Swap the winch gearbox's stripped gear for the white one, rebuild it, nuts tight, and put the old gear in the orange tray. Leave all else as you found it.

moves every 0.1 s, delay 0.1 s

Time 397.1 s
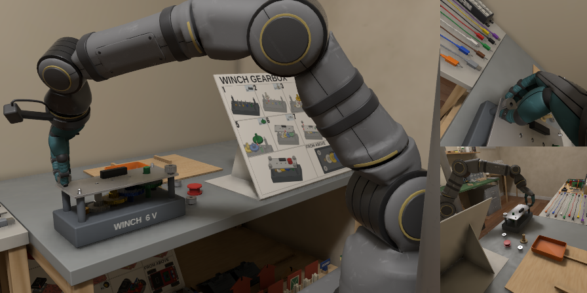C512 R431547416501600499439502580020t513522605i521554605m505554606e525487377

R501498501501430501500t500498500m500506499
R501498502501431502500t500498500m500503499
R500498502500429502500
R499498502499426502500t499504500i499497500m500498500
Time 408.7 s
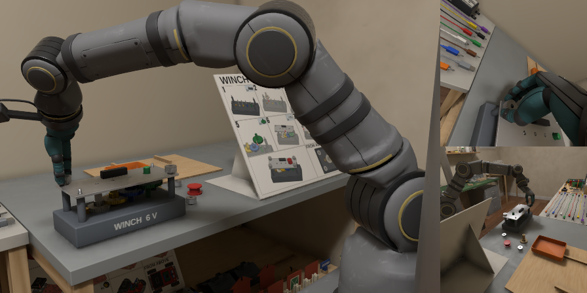C512 R430547416500600499481501598015t512524604i520547605m506555607e515495372

R504499500501473499500t501500500i501504501m499500499
R502499500500500500500t501500500i501505501m499501499
Rt500499500i500504501m499502500
Rt499499500i500504500m499503500
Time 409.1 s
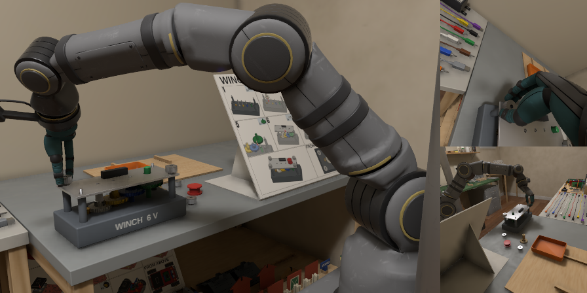C512 R431546416500600500481500598018t514522604i520550605m506555607e515494372

Rt499496500i500507500m500506500
Ri500507500m500505499
Rt499498500m500502499
Rt499501500
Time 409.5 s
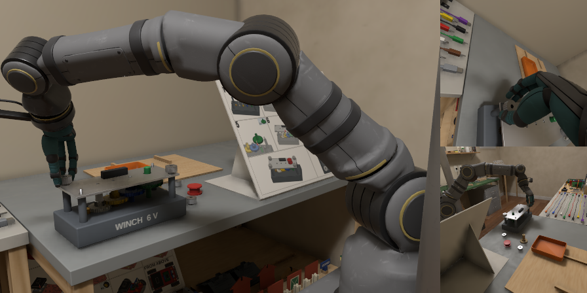C512 R431546416499600500496500600028t513519604i520558605m505561606e511498371

R502499501m500499499
R503499502t500501500
hold
hold
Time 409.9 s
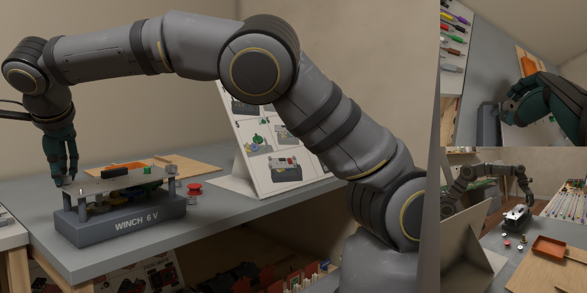C512 R431546416499600500496500600027t513520604i520559605m505560605e512498371

hold
R501499501500478500500
R501500501500455500500
R502499500500437500500
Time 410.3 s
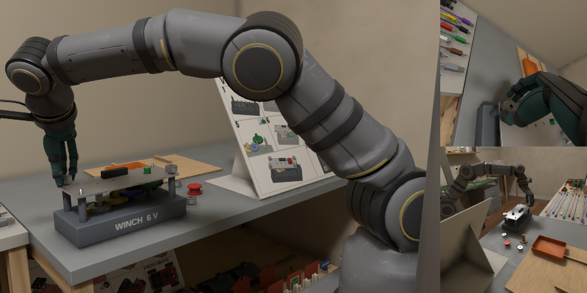C512 R431547417500600499479500598027t513519604i520559605m505560605e516494372

R502500499500430501500
R502499499500430501500
R502499500501431502500
R501498501501433502500
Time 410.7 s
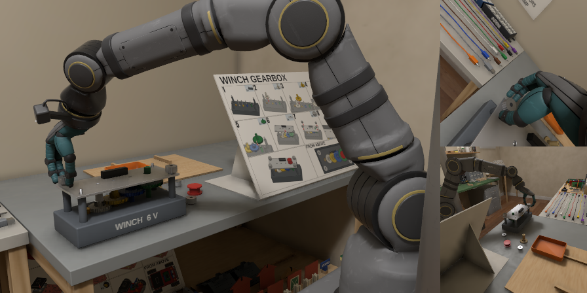C512 R432547416501600499417502556027t513520604i520559605m505560605e528486380

R501498502501434502500
R500498501500433502500
R500498501499430502500t499499500i500499500
R500498501499428502500t499504500i500494500m500496500
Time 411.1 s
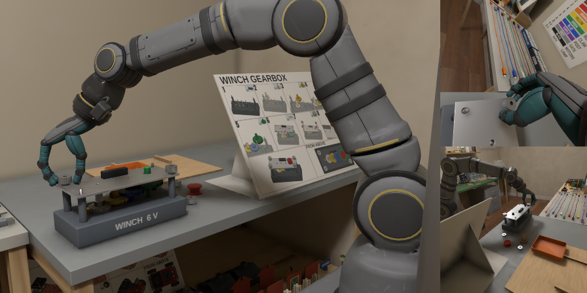C512 R432547416502600501400502496027t513520604i520559605m505560605e529486389

R500497501498427502500
R501498501498440502500i500494500m500496500
R502499502498462502500t500499500i500494500m500496500
Ri500494500m500496500
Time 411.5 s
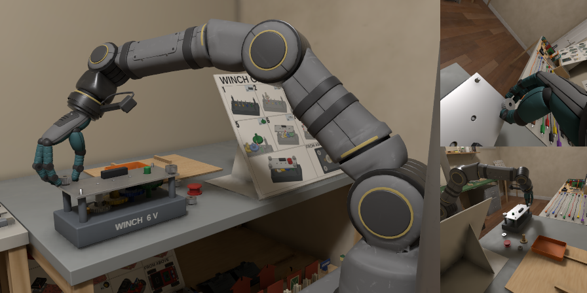C512 R432546416500600500431500427019t513522604i521553606m505555605e519498404

Ri499499499m500496500
Ri499498499m501500500
Rt501507499i499493498m500498499
Rt501513497i499490497m500495498
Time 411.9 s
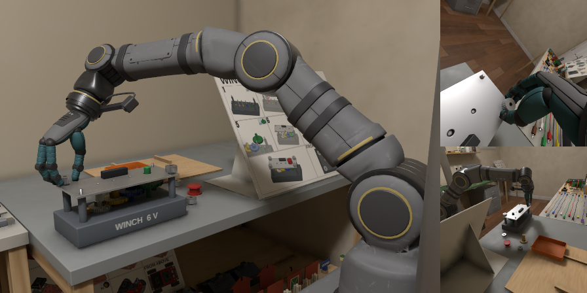C512 R432547416499600500435499424018t513522604i521552606m506553605e518500405

Rt502516495i498488496m499493497
R501499501500502500500
R501499501500512500500i497488496m500493497
R500499501500526500500t501512497i497489497m500494498
R501499501500544500500t501509498i498491497m500495498
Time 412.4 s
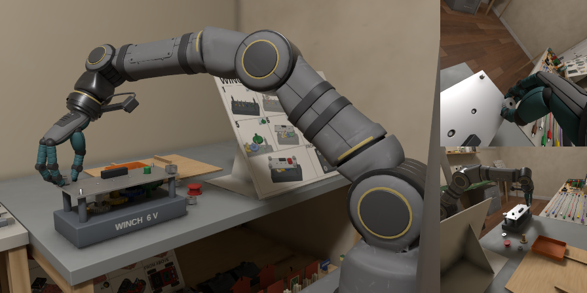C512 R432547416499600499431499428015t513524604i521551606m505552605e520497403

R501499501500559499500t501511497i498490497
R501499501500569500500
R502499502500572500500t502513496m500495498
R502499501500571501500t503515496i497490497m500493498
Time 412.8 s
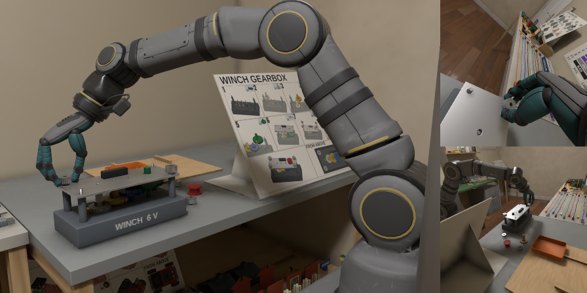C512 R432547416501600500402501482015t511524604i521550606m505552605e529487392

R501499501499567501500t504515496i497489496m500493497
R501499501500559502500t504514496m500492497
R501499502500549501500t504511497i497489496m499492497
R501499502501520501500t502505499i499496499m500497499
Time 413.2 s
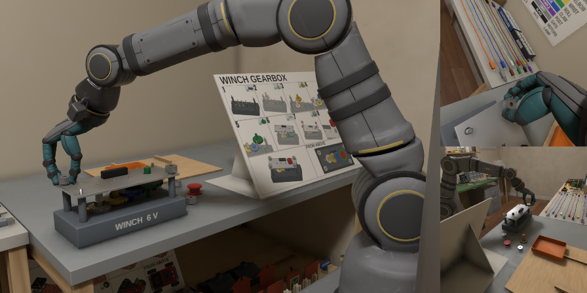C512 R432547415500600498411501545014t511525604i521550606m506554605e530485383

R501499501501488500500t501500500i500501500m499500500
R502499502501471500500t500499500i500502500m500501500
R501499502501469500500t500499500i500502500m500502500
R500499501501474501500t500498500i499502500m500502500
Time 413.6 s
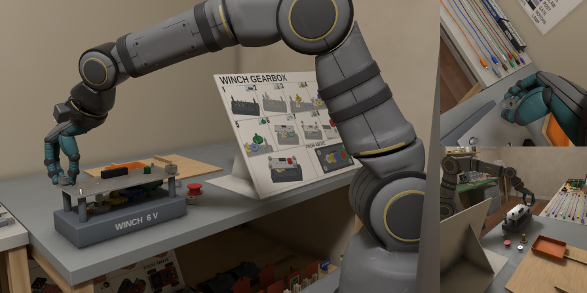C512 R432547416499600499414500550017t511524604i522553606m505555605e530485382

R500499500501478500500t500495500i499504500m500504500
R500499500500479500500t501495500i499508499
R500499501500480500500t501497500i499506499
R500499501500480500500t501500500i499503499
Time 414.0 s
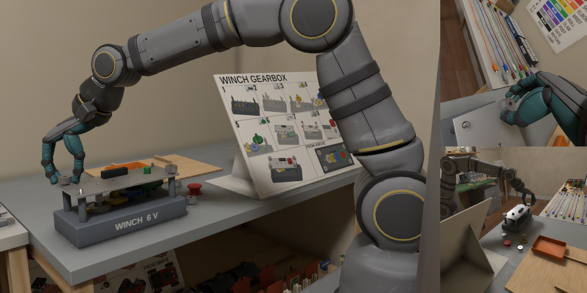C512 R432546416499600500403499523027t511519604i521559606m505558605e531485387

R501499501500481500500i500499500
R501500500500481500500i500499500
R501500501500481500500
R500500501500480501500e494505509
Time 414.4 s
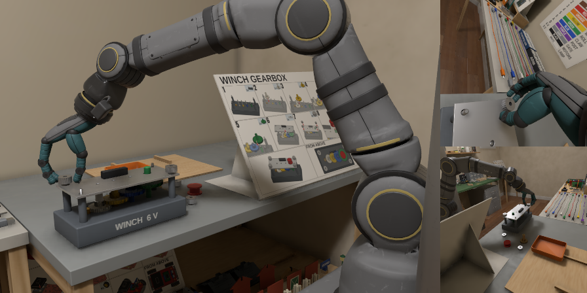C512 R432546416499600500400499504027t512519604i520560606m505559605e531486390

R500500501500480501500i500497500m500498500
R500500500500471500500t501504501i500494500m500495500
R501500501500461500500m500495500
R501500501499473500500t501505500i500494500m500495500
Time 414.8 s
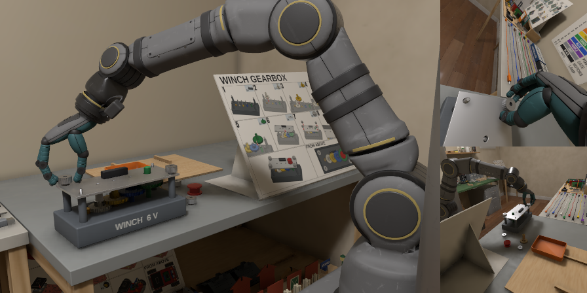C512 R432546416499600500402499481024t512520604i520557606m505557605e529487393

R501499502499497500500t500506500i500494500m500495500
R501499501499530500500t500502499i500498499m500499499
R501500500500553499500t500508498i499496498m500497498
R501500500500565500500t502514495i498493497m500494496
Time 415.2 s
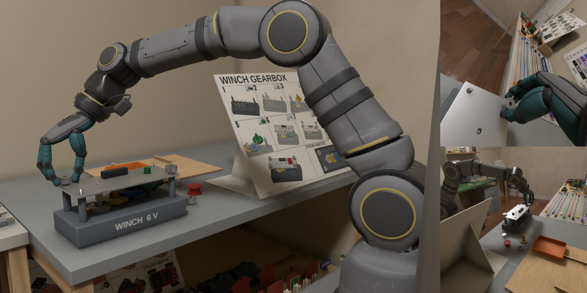C512 R432546416500600500405500468017t512524605i521553606m505553606e527489395

R501499500500568500500t503517494i498492497m500491496
R500498501500563502500t504515495
R500498503500554502500
R501498504501540502500m499488496
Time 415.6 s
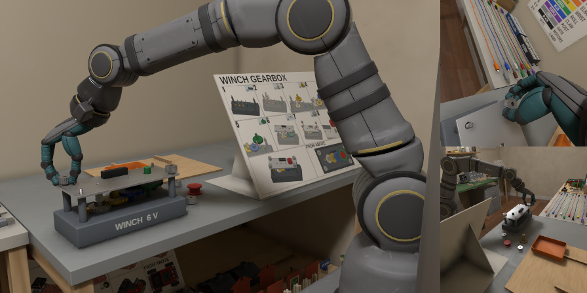C512 R432547415501600499407502537014t510526604i520551605m506555605e530485384

R501500501500487499500t505514496
hold
hold
hold
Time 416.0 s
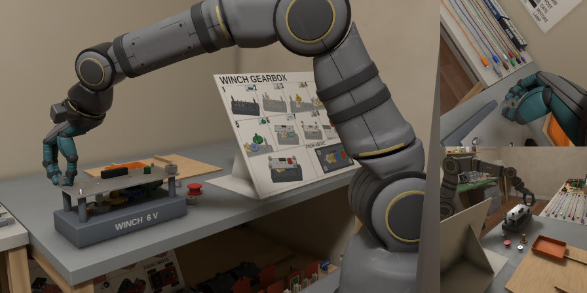C512 R432547415501600498414502550014t513526604i520551605m506555605e529485382

hold
R501499502t500508498i499496499m499494498
R501498503t500501500i500499500m500499500
Rt500499500i500501500m500501500
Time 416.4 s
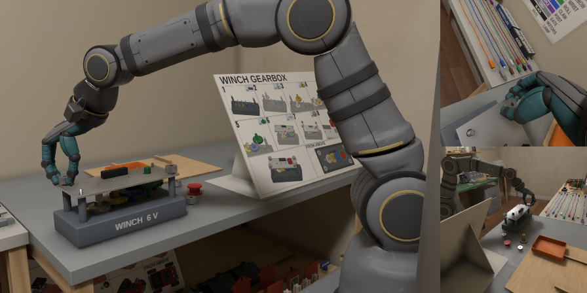C512 R432547415501600499408502540015t514526604i520552605m506555605e530485383

Rt500499500i500501500m501502500
Rt500499500i500502500m500502500
R501499501t499498500i500502500m500503500
Rt499493500i500507500m500506500
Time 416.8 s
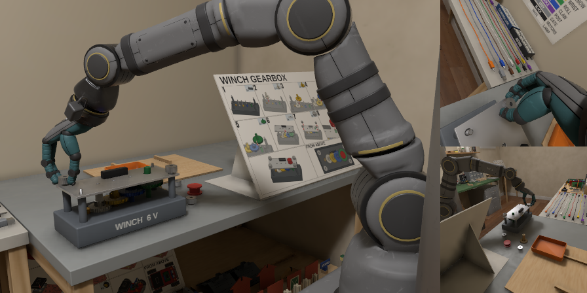C512 R432547416501600499408502540020t514523605i521554605m506557606e530485383

Ri500507500m500505500
hold
Rt499498500m499501500
R501496501
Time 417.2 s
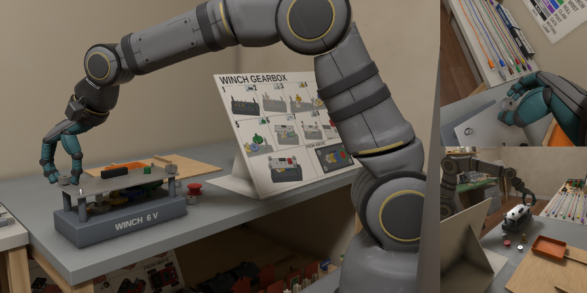C512 R432546416501600499408502540032t513517605i521561605m506562606e530485383

R501491501
R502482503500501501500
R505473508500502501500
R511470518500506501500
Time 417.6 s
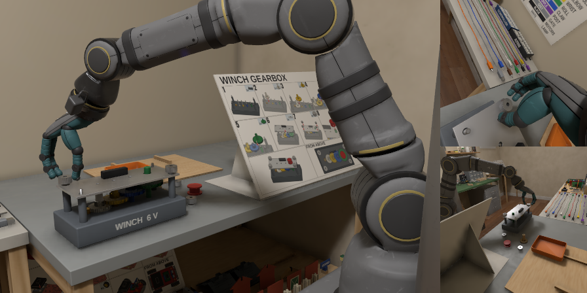C512 R433542416501600499409501541033t513517605i521562605m505562606e531485383

R519474530500512500500
R527485543500518500500
R533497552500523500500
R537509558500526500500
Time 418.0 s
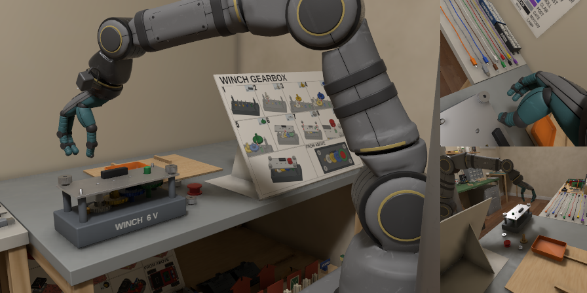C512 R439536428500600498417501555033t513517605i521562605m505562606e534483384

R538517560500527500500
R538522559500528500500
R537526558501528500500
R537528558501528500500
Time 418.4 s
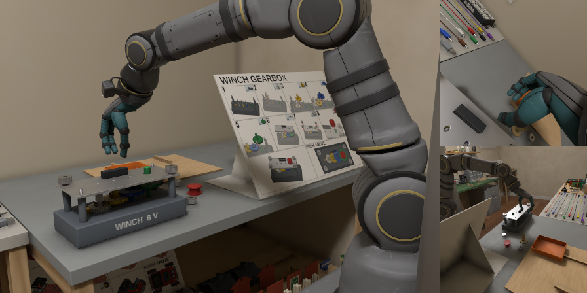C512 R450541444500600498434501575033t513517605i521562605m505562606e535483385

R537530557501528499500
R536532556501528499500
R536533556501528500500
R534532553501525500500
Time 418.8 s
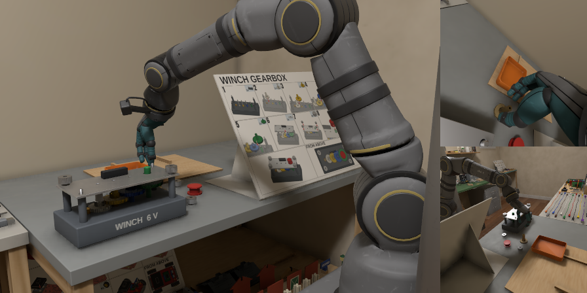C512 R462552465500600499464501593033t513517605i521562605m505562606e530486389

R531530548501521500500
R525525539500514500500
R518519529500508500500
R512512518
